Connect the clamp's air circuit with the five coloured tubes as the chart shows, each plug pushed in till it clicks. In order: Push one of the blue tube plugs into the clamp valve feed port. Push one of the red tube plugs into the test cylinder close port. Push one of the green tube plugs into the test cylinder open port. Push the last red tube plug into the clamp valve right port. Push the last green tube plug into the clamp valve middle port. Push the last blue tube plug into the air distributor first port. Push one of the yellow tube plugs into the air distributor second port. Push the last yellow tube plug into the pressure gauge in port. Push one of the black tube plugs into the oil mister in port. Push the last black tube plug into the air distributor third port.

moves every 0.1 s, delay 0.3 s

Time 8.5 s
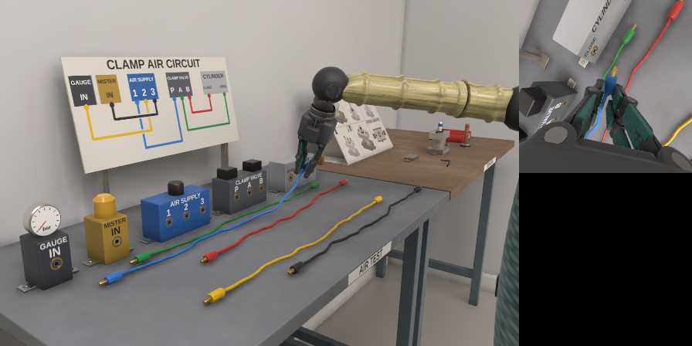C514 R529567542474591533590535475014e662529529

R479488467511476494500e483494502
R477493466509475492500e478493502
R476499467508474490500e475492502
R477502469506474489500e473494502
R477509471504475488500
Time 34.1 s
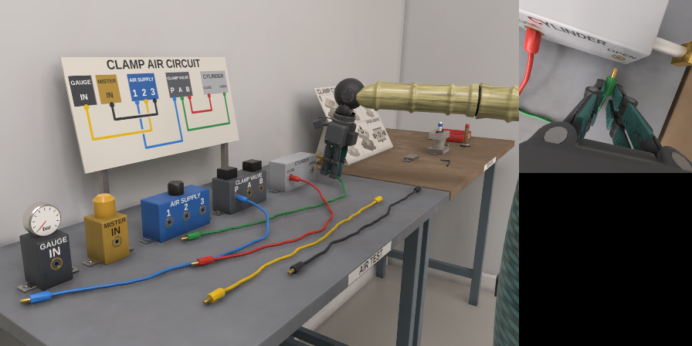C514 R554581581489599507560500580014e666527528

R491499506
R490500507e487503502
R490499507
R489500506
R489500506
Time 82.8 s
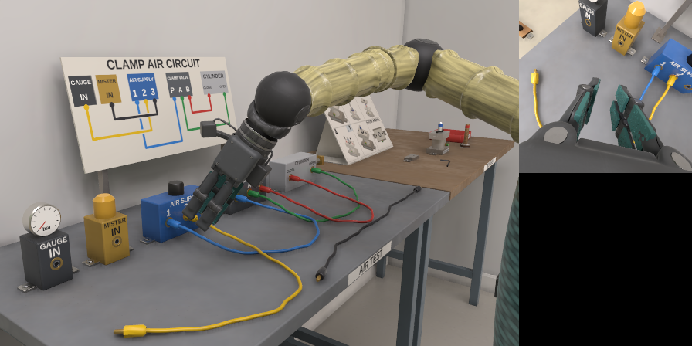C514 R478563429444582510524505597030e584502513

R500510449502486495500e465499477
R499511457503488495500
R499511467503489495500
R500509479503492497500
R500507488502495498500
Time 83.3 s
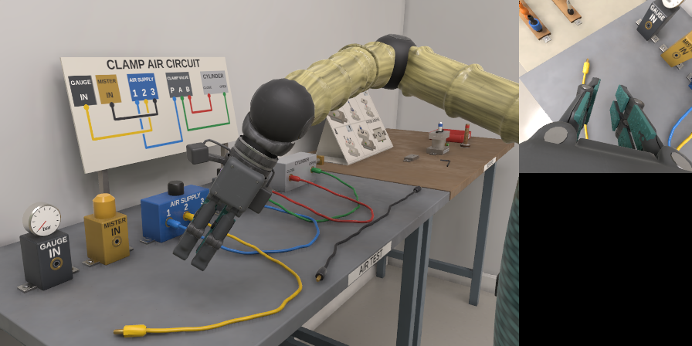C514 R478567400449586499498500600030e566501501

R500504495501497499500
hold
hold
hold
R496502499500500496500
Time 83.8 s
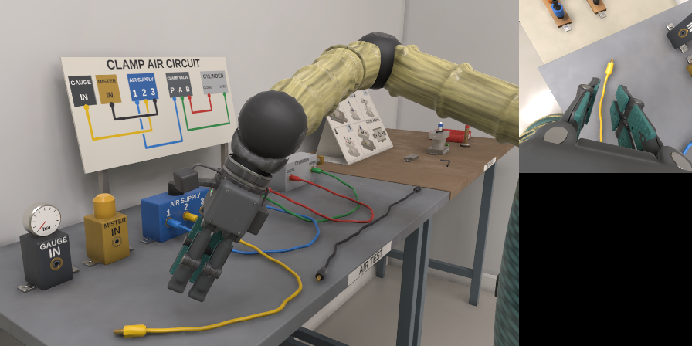C514 R478571392453588497487496599030e561501497

R490506499501500491500
R482511499501501484500
R475516497501502478500
R472519497501501475500
R474522496501501475500e462522467
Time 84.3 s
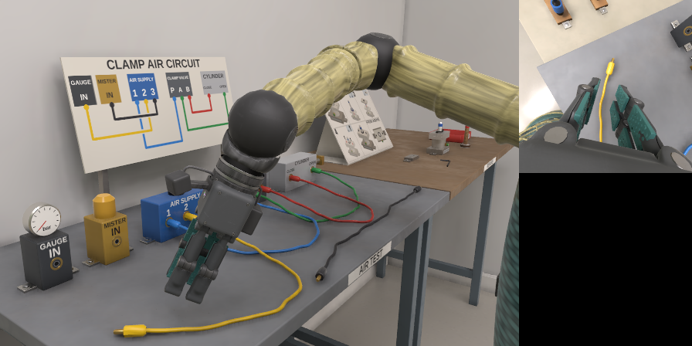C514 R475573392461592498487497599030e556502493

R482524498501501483500
R492525499501500492500
R498520500
R500513500
R500507500
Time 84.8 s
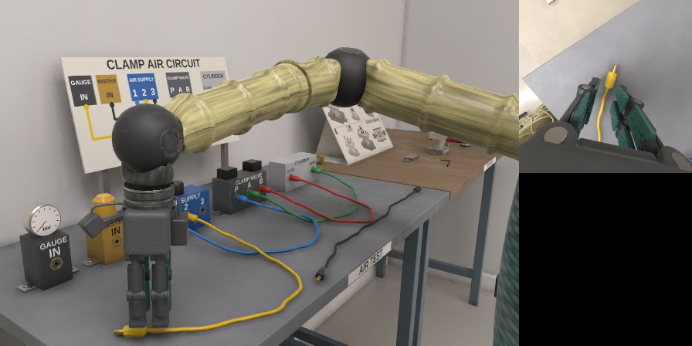C514 R462584391499600500488500599030e540511480

hold
hold
R500502500500500500490
R500502500500500500490
R500502500500500500474
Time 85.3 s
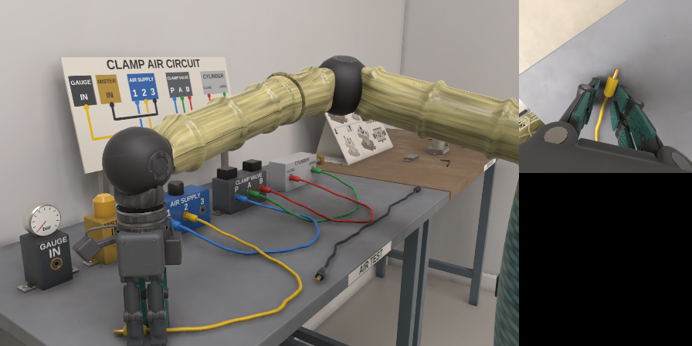C514 R462588391500600500488500599029e540513480

hold
hold
hold
R500499500
R500495501500500501500
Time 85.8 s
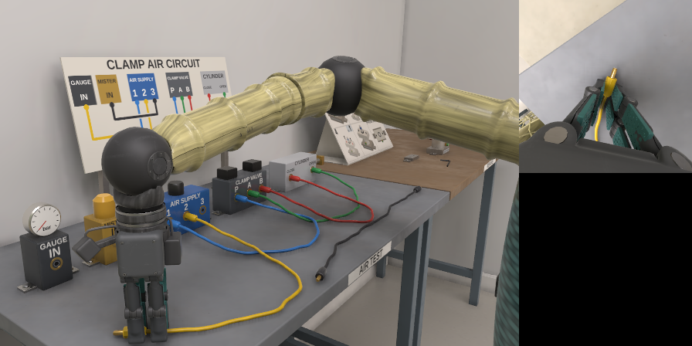C514 R462589391500600500488500599014e540513480

R500487503500501502500
R499477505500501504500
R496468507500502509500
R492461510499505516500
R490461512498507523500e526481521
R488465513497508526500e528484523
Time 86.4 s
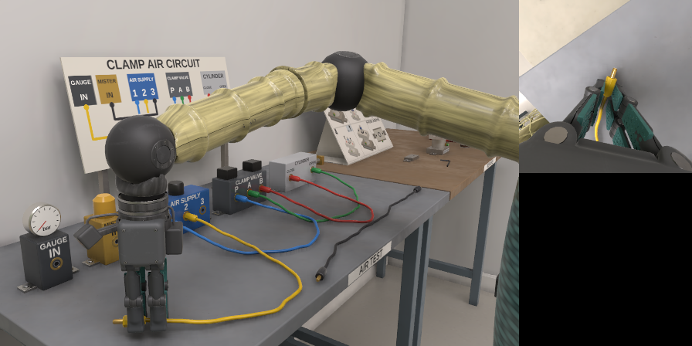C514 R462582393496600500489500599014e543507482

R485470513496510527500e526488521
R481472514495512526500
R476477517493515520500
R468483522490520511500
R463496524491524501500
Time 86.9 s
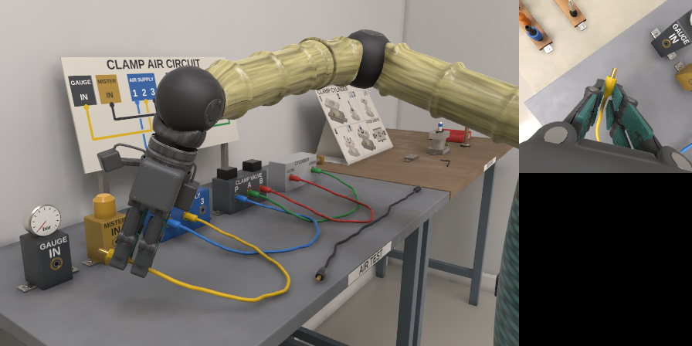C514 R455563399454589500504503600014e556499493

R465513521497524491500
R471527517503522487500
R477537514506519486500
R484539512505515489500e471515473
R490535508504509494500e480517483
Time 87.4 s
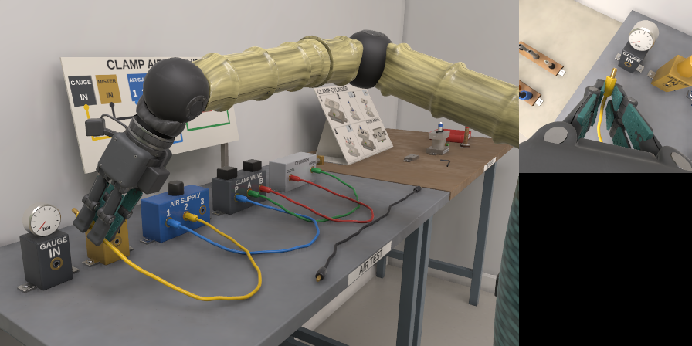C514 R438561410451587510542513590014e549500486

R494527505502505497500e489512491
R497517502e494506495
R498509501e497506499
Re499503500
R501501500500501500500
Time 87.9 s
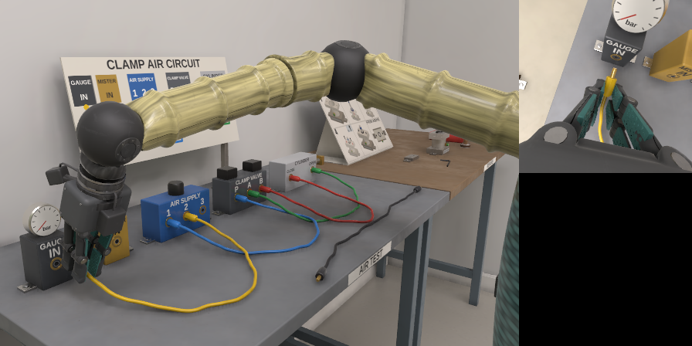C514 R431578415467591524560500580014e540507477

hold
hold
hold
R499500501498500498500
R498500501496500495500
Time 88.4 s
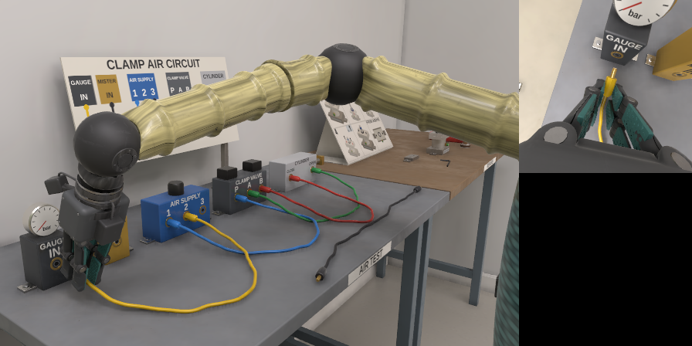C514 R431580415468591524560500580014e539507477

R497501503492500490500
R495501504489500485500
R494501505488499483500
R494501505488499484500
R495501505491500488500
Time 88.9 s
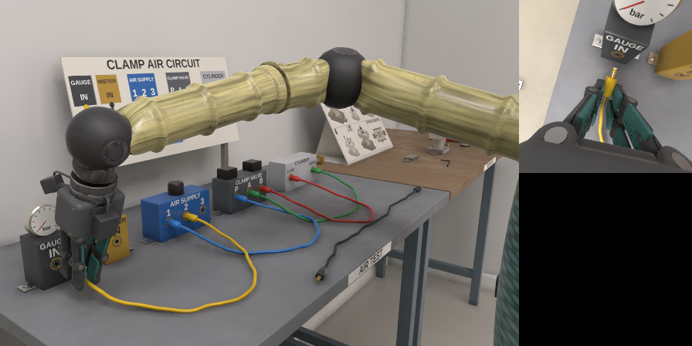C514 R430580416478596516560500580014e537512477

R494500505494501493500
R493500505498500497500
R491499506
R490500508
R490500508
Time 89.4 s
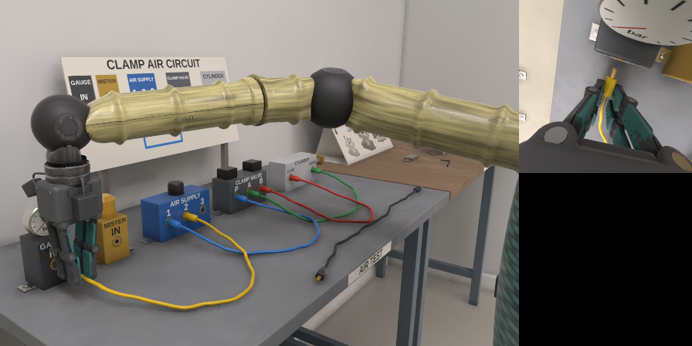C514 R427580419500600500560500580014e533519473

R491500508
R491500508
hold
hold
R498500503
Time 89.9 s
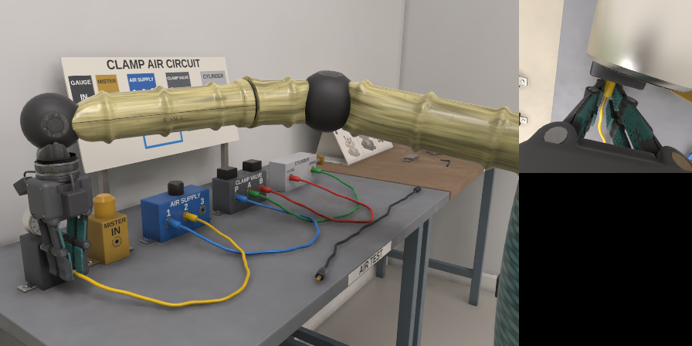C514 R422580422501600499560500580014e531520470

R499500502
R501500500
R503500499
hold
R503499499
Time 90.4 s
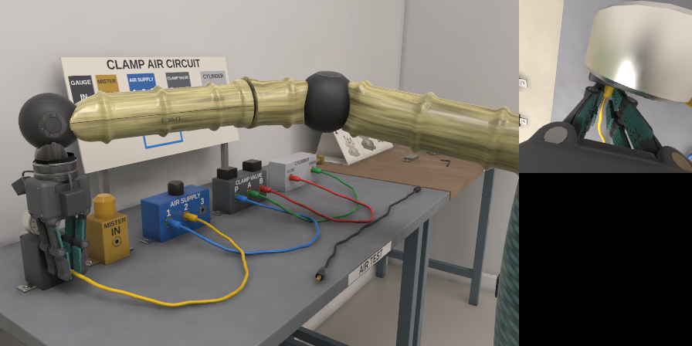C514 R422580422500600500560500580014e531520470

hold
hold
R503499499500501499517
hold
hold
hold
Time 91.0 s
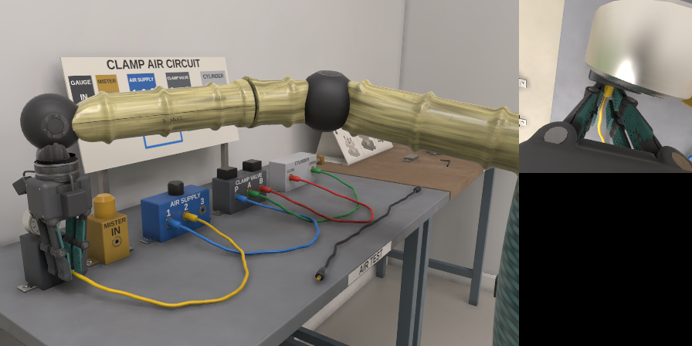C514 R422580422500600500560500580019e532519471

R501498499
R504494497
R510487496500499502500
R518479494501498505500
R528473496502494511500
